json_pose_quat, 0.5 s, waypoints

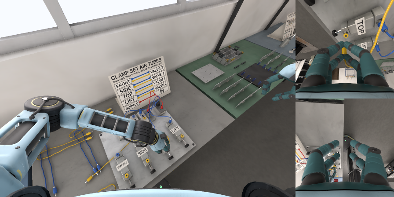R 444 -546 353, -8 12 -99, -83 -56 0, 25, tips 19 -20 131, 19 21 131, -19 20 131, -19 -21 131. L 298 -87 147, 6 -46 -88, 99 14 -1, 0, tips 19 4 132, 19 -7 133, -19 -8 132, -19 5 132. Base. Head -1 52. Camera 129 -4 733, 62 -1 -79, -1 -100 0
{"right": {"position": [0.444, -0.546, 0.353], "rotation": [0.034, -0.882, 0.465, 0.064], "gripper": 0.025, "thumb": [0.019, -0.020, 0.131], "index": [0.019, 0.021, 0.131], "middle": [-0.019, 0.020, 0.131], "ring": [-0.019, -0.021, 0.131]}, "left": {"position": [0.298, -0.087, 0.147], "rotation": [0.179, 0.638, 0.732, -0.160], "gripper": 0.000, "thumb": [0.019, 0.004, 0.132], "index": [0.019, -0.007, 0.133], "middle": [-0.019, -0.008, 0.132], "ring": [-0.019, 0.005, 0.132]}, "base": [0.000, 0.000, 0.000], "head": [-0.015, 0.905]}

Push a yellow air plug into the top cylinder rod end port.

{"right": {"ring": [-0.019, -0.020, 0.131]}, "left": {"position": [0.301, -0.088, 0.139], "rotation": [0.181, 0.638, 0.731, -0.160], "thumb": [0.019, -0.005, 0.128], "index": [0.019, 0.006, 0.127], "middle": [-0.019, 0.004, 0.127], "ring": [-0.019, -0.005, 0.127]}}
